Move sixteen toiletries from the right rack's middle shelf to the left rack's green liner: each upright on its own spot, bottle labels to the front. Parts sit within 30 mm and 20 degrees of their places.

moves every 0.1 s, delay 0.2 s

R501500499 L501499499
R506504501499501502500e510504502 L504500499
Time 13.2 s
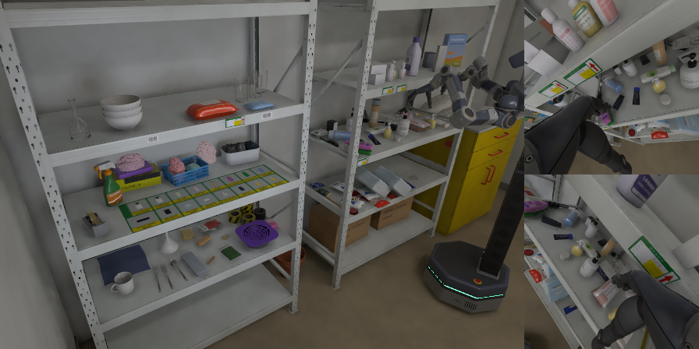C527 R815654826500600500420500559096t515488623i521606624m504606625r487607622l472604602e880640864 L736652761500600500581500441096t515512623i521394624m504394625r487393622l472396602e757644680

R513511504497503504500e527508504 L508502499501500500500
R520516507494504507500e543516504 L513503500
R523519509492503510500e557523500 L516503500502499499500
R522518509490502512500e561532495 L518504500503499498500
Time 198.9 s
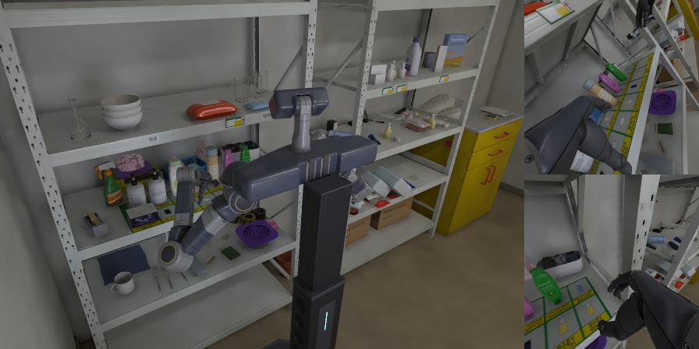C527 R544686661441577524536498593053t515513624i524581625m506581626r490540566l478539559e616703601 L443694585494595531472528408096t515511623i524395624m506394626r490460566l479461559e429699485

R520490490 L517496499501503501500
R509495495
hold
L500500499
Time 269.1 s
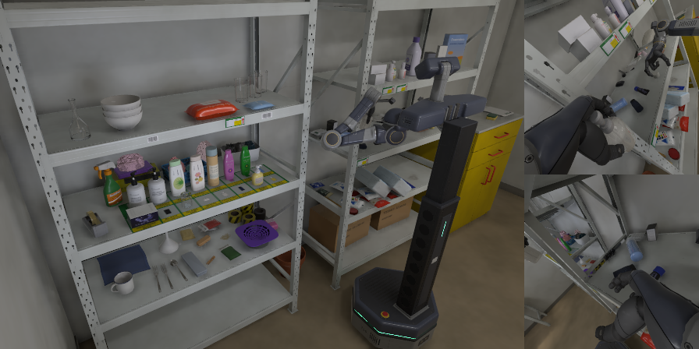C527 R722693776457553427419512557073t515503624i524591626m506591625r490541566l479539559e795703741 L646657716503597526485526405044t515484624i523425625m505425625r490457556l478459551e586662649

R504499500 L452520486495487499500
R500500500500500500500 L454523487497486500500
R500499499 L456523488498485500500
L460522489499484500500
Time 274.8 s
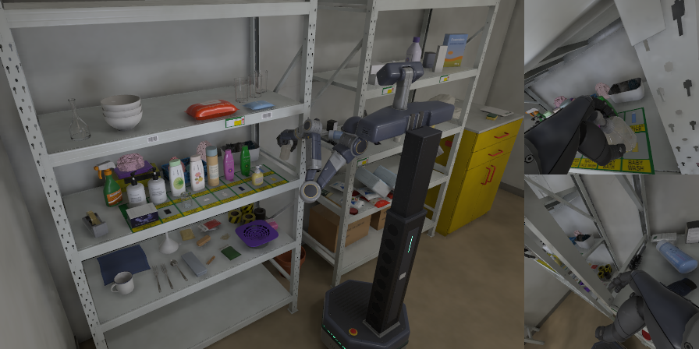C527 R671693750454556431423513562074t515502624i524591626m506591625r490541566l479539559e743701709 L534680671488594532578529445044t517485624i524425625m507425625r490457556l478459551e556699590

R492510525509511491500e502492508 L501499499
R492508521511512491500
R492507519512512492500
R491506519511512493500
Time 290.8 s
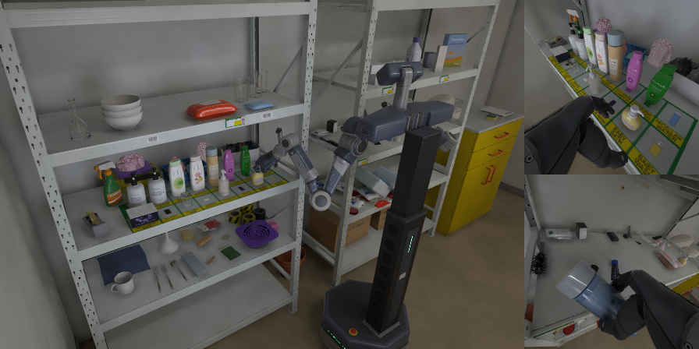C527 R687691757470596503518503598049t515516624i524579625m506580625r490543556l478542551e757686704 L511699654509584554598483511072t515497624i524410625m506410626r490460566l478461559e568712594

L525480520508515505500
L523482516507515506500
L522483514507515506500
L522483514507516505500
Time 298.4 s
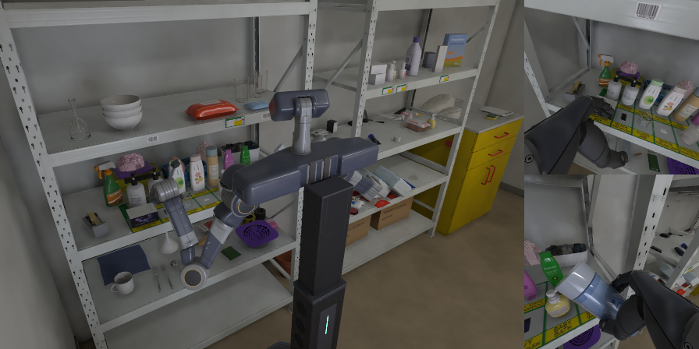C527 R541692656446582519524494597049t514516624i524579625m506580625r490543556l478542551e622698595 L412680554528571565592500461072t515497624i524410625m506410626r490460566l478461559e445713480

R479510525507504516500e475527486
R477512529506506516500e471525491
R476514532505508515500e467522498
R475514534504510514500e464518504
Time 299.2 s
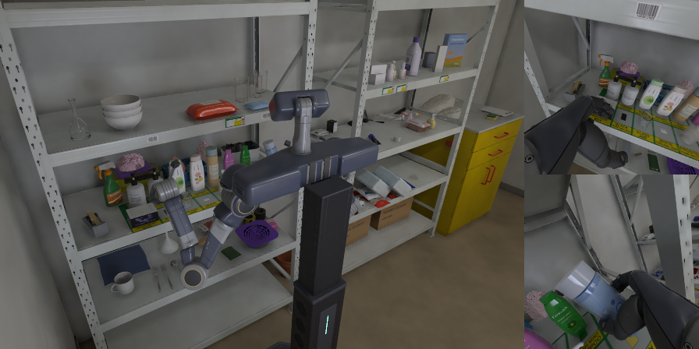C527 R519702684422544544545492589049t514516624i523579625m506580625r490543556l478542551e598718590 L412680554528571565592500461072t515497624i524410625m506410626r490460566l478461559e445713480

R479504529503515510500e467495521
R482504526504514510500e470494519
R485504522504512510500e473493516
R490505516504509509500e480494511
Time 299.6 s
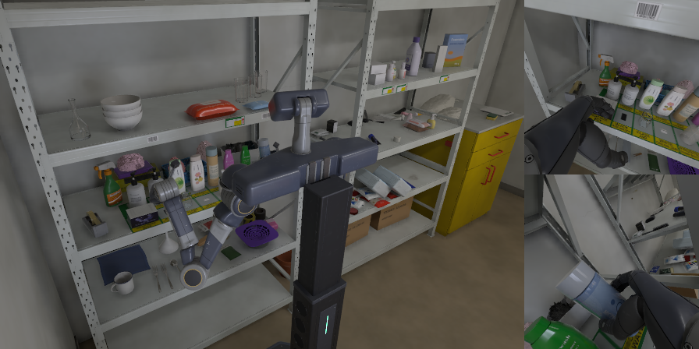C527 R509706697426533559562498578049t514516624i523579625m506580625r490543556l478542551e583717598 L412680554528571565592500461072t515497624i524410625m506410626r490460566l478461559e445713480

R494506511504506507500
R498511506
R500513502
R501512500
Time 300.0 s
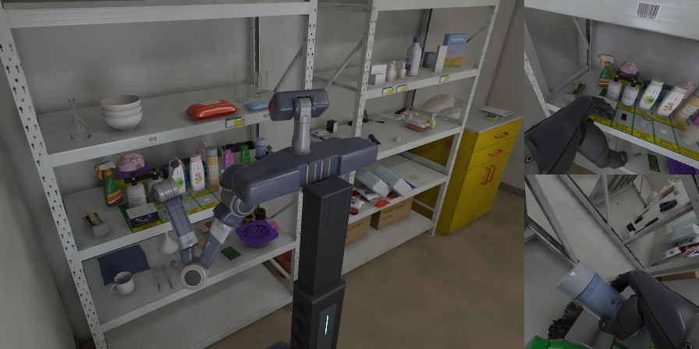C527 R502710708433519572574503568049t514516624i523579625m506580625r490543556l478542551e574715603 L412680554528571565592500461072t515497624i524410625m506410626r490460566l478461559e445713480

R501508499
R502504499
hold
hold
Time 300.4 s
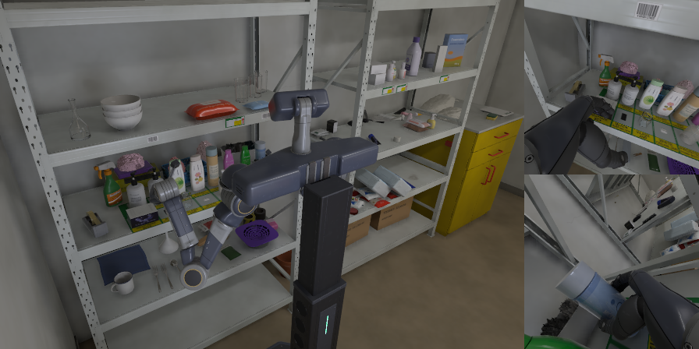C527 R502715708433518572574503567049t514516624i523579625m506580625r490543556l478542551e573716602 L412680554528571565592500461072t515497624i524410625m506410626r490460566l478461559e445713480

hold
R501499500500500500500
hold
hold
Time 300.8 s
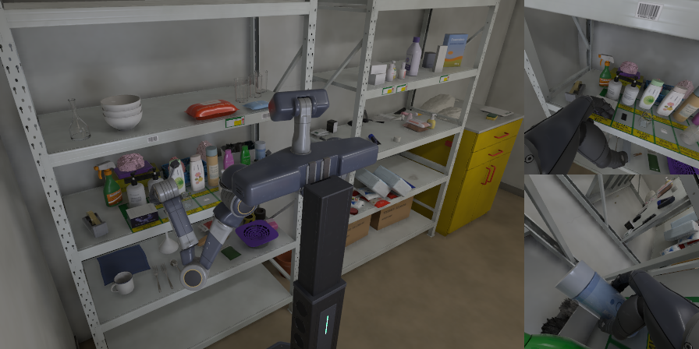C527 R502715708433518572574503567049t516515624i524579625m506580625r490543556l478542551e573716602 L412680553528571565592500461072t515497624i524410625m506410626r490460566l478461559e445713480

hold
R502500499t504541486i498478496m500480495
Rt501518497i499491499m500491498
Rt500499500i500501500m500501500
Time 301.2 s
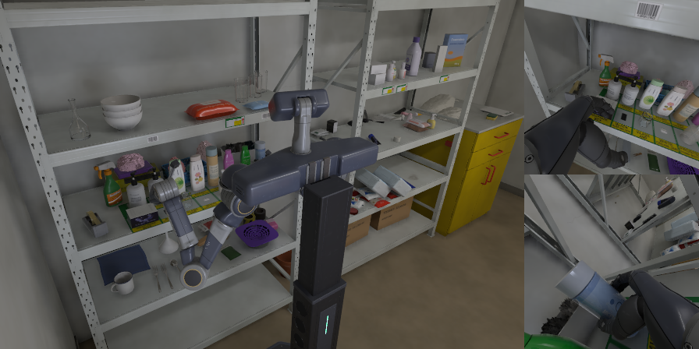C527 R502715708433518572574503567049t516515624i524579625m506580625r490543556l478542551e573716602 L412680554528571565592500461072t515497624i524410625m506410626r490460566l478461559e445713480

Rt500498500i500502500m499502500
Rt500499500i500503500m500503500
Rt501499500i500504500m500504500
R501499500t501490499i500510500m500509500r500499504l501498502
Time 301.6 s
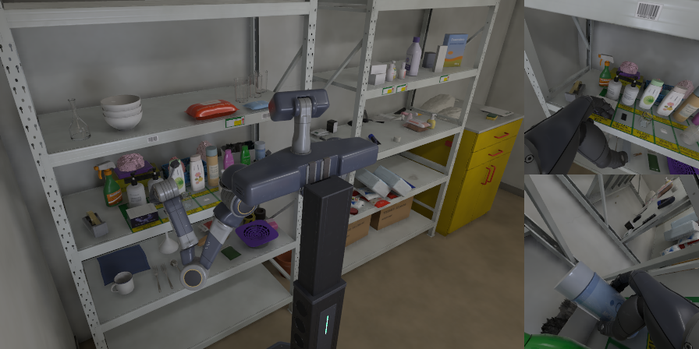C527 R502715708433518572574503567055t515511625i524581625m506581625r490543556l478542551e573716602 L412680554528571565592500461072t515497624i524410625m506410626r490460566l478461559e445713480

Rt500486499i500512500m500512500l501498503
Rt500490499i500507500m500507500r500498507l501498506
R501499499t499498500i500501500m500502500
Ri500499500r500500503
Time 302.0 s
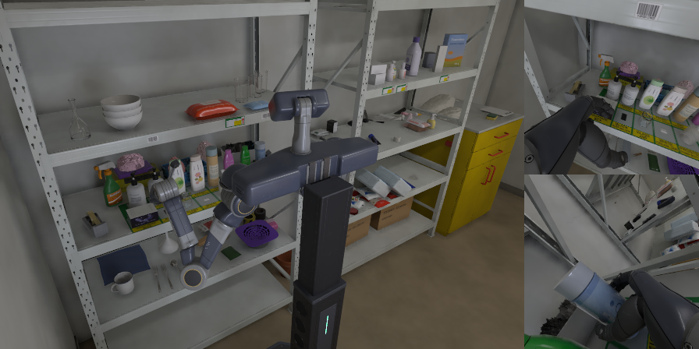C527 R502715708434518572574503567073t516503624i524591626m506590625r490542559l479540553e573716602 L412680554528571565592500461072t515497624i524410625m506410626r490460566l478461559e445713480

R505499495t500502501m500499500r500500502l500500502
R509498491r500500502l500500502
R514497486t500501500
R517495482500501500500r500500502
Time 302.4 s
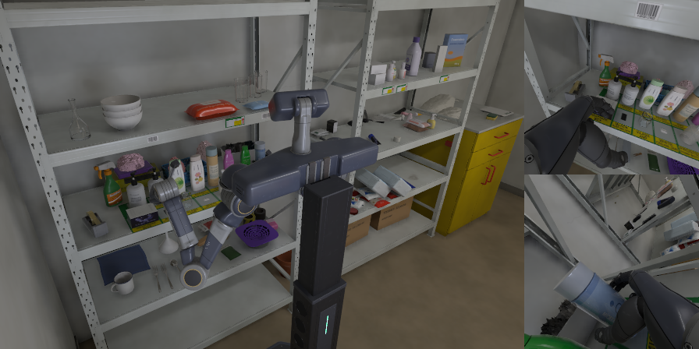C527 R503715708433518572574503567077t515500624i524592625m506593625r490541564l479539557e573716602 L412680554528571565592500461072t515497624i524410625m506410626r490460566l478461559e445713480

R520492478498501499500
R523488474495501497500
R525484470492501495500e511507481
R526480467490501494500e510505485
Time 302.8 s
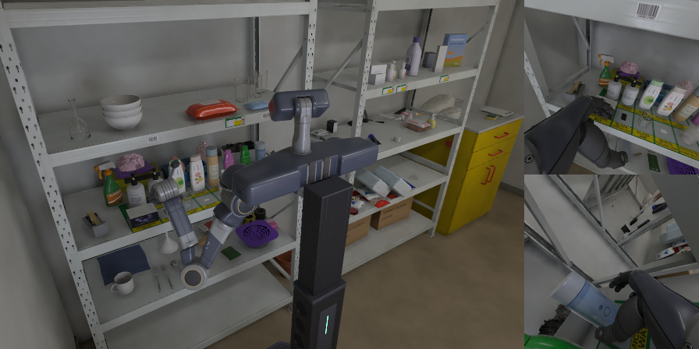C527 R510713700434520573575503566076t515501624i524592625m506592625r490541566l478539559e577721593 L412680554528571565592500461072t515497624i524410625m506410626r490460566l478461559e445713480

R527477465490501493500e506504488
R527477464489502493500
R527479463489502493500
R528481462490501493500
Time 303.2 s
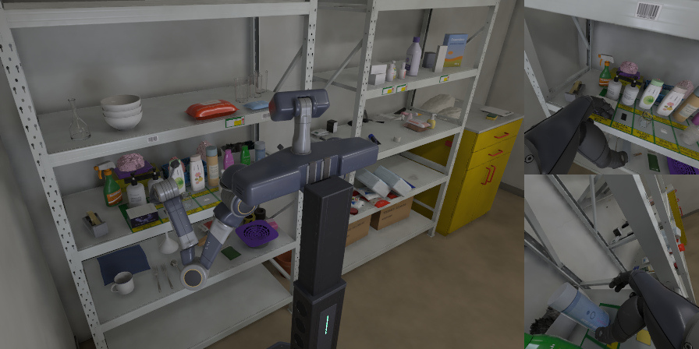C527 R521705686438535570576506564076t515501624i524592625m506592625r490541566l478539559e581724585 L412680554528571565592500461072t515497624i524410625m506410626r490460566l478461559e445713480

R532484465490501493500
R537486470490502492500e506498504
R542488481490502491500e511495511
R547490493491502491500e513492515
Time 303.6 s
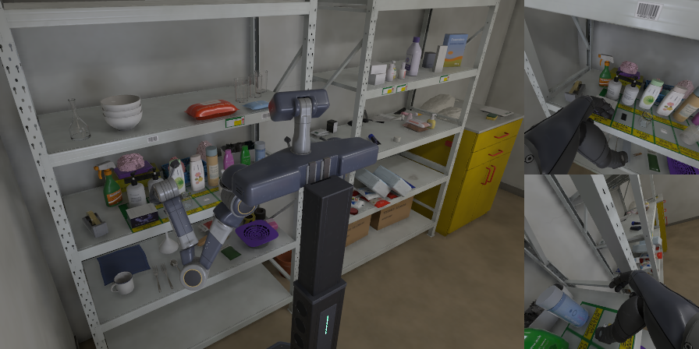C527 R534697669444552565579508561076t515501624i524592625m506592625r490541566l478539559e582725582 L412680554528571565592500461072t515497624i524410625m506410626r490460566l478461559e445713480

R547493500492502493500e514493514
R543494502493502495500e514493510
R536495502496501496500e512494505
R528496502498501497500
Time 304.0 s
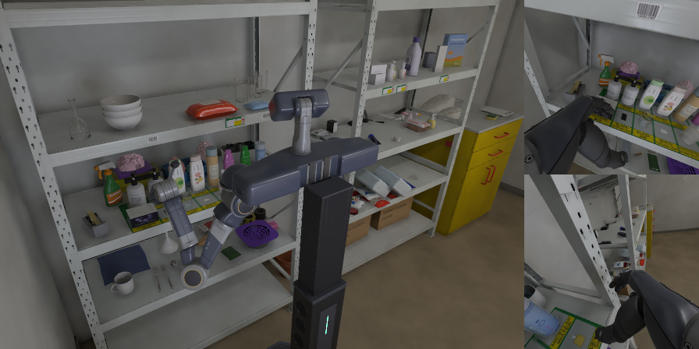C527 R553694664453566558581506558076t515501624i524592625m506592625r490541566l478539559e587722587 L412680554528571565592500461072t515497624i524410625m506410626r490460566l478461559e445713480

R517497500
hold
R501500500500500500500
R500500500
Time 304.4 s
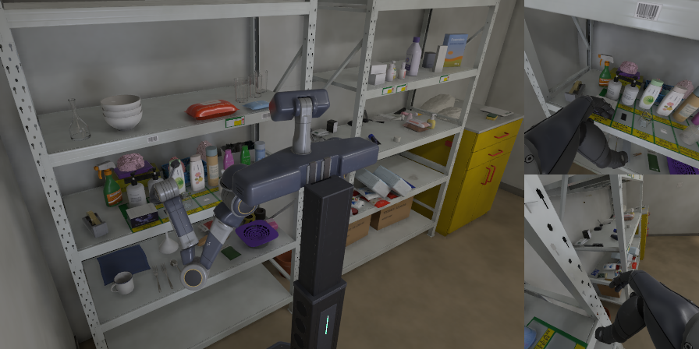C527 R566692665457571556582505557076t515501624i524592625m506592625r490541566l478539559e591721588 L412680554528571565592500461072t515497624i524410625m506410626r490460566l478461559e445713480

hold
B500499500
B500496500
B500491500
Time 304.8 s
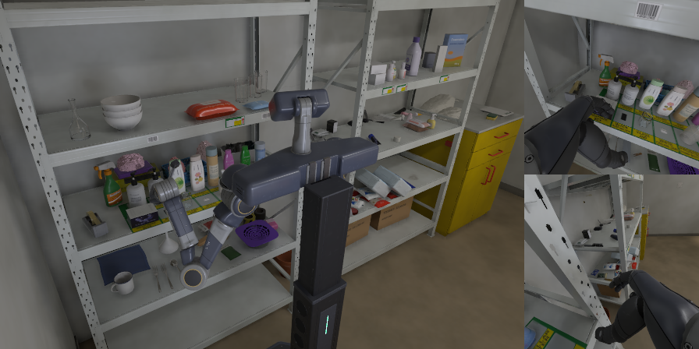C527 R566692665457571556582505557076t515501624i524592625m506592625r490541566l478539559e591721588 L412680554528571565592500461072t515497624i524410625m506410626r490460566l478461559e445713480

B500487500
B500484500
B500481500
B500477500
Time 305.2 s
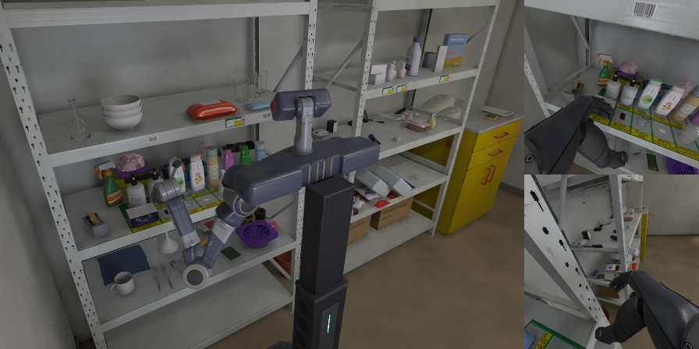C527 R568692666457571556582505557076t515501624i524592625m506592625r490541566l478539559e594721590 L414681555528571565592500461072t515497624i524410625m506410626r490460566l478461559e448713482

B500474500
B500470499
B500467499
B500464500
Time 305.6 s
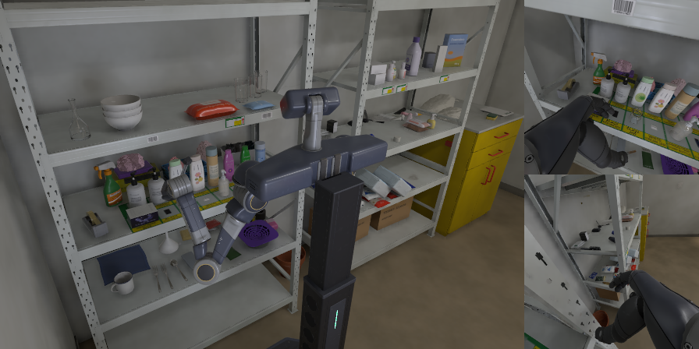C527 R577692672457571556582505557076t515501624i524592625m506592625r490541566l478539559e602721595 L423680561528571565592500461072t515497624i524410625m506410626r490460566l478461559e456713487

B500461500
B500457500
B500454499
B500452499
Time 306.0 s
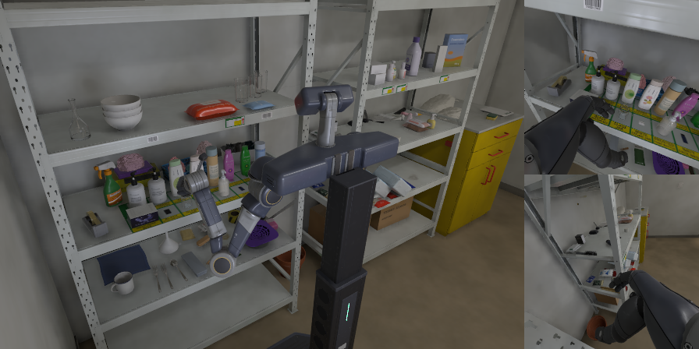C527 R590692680457571556582505557076t515501624i524592625m506592625r490541566l478539559e616721603 L437680570528571565592500461072t515497624i524410625m506410626r490460566l478461559e470713496

B500449500
B500447500
B500444499
B500442499
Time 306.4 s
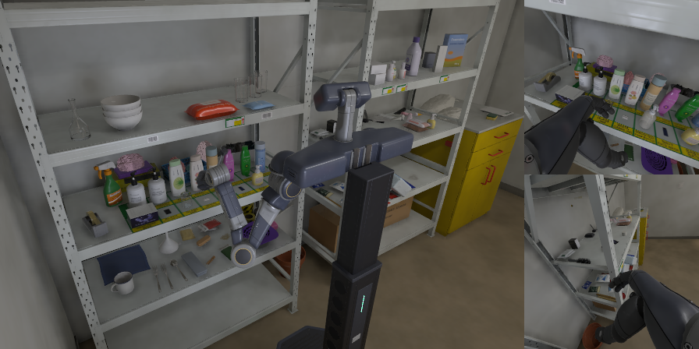C527 R609692692457571556582505557076t515501624i524592625m506592625r490541566l478539559e634721615 L455680581528571565592500461072t515497624i524410625m506410626r490460566l478461559e488713507

B500440500
B500438500
B500436499
B500434499
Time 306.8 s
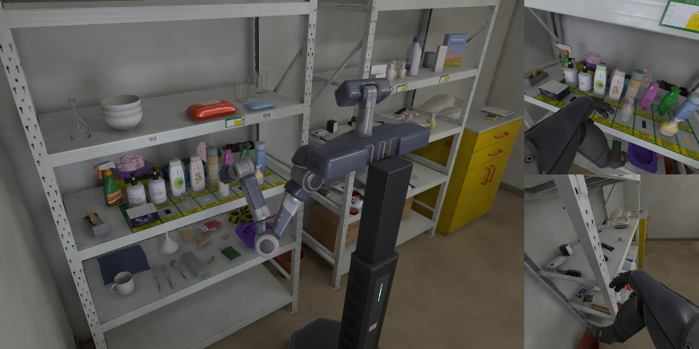C527 R631692706457571556582505556076t515501624i524592625m506592625r490541566l478539559e656721629 L477680595528571565592500461072t515497624i524410625m506410626r490460566l478461559e510713521

B500433499
B500432499
B500431499
B500430500
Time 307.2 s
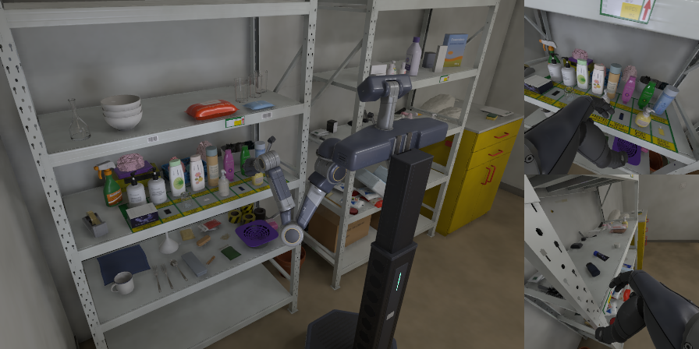C527 R656692721457571556583505556076t515501624i524592625m506592625r490541566l478539559e681721644 L502680611528571565592500460072t515497624i524410625m506410626r490460566l478461559e534713537

B500429500
B500429499
B500429499
B500428499
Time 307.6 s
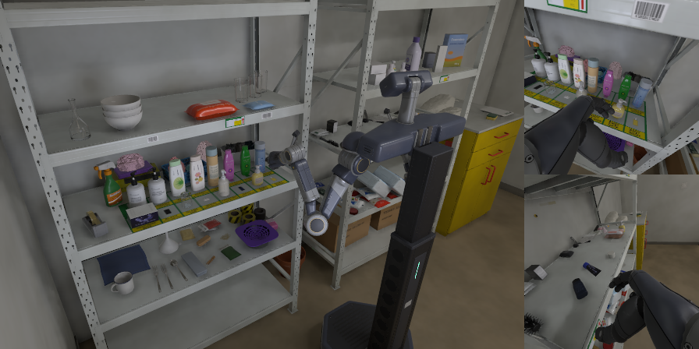C527 R683692738457571556583505556076t515501624i524592625m506592625r490541566l478539559e708721661 L528680628528571565592500460072t515497624i524410625m506410626r490460566l478461559e561713554

B500428500
B500429500
B500429499
B500430499
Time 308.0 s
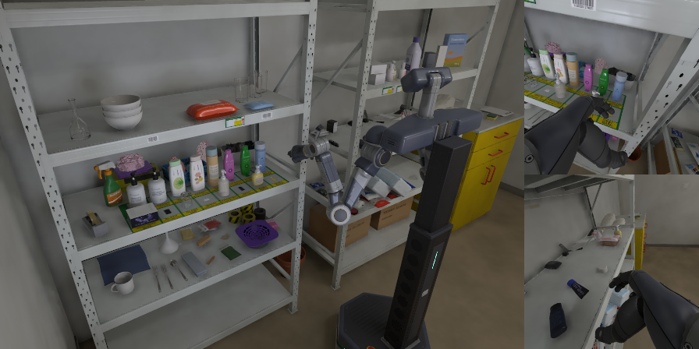C527 R711692755457571556583505556076t515501624i524592625m506592625r490541566l478539559e735721678 L556680645528571565592500460072t515497624i524410625m506410626r490460566l478461559e588713571

B500431499
B500432499
B500433499
B500434500
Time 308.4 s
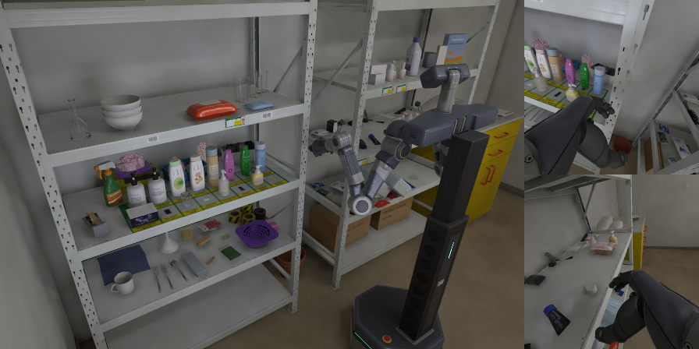C527 R738692772458571556583506556076t515501624i524592625m506592625r490541566l478539559e762721694 L583680662529571565592500460072t515497624i524410625m506410626r490460566l478461559e615713588

B500435500
B500437499
B500440499
B500442500
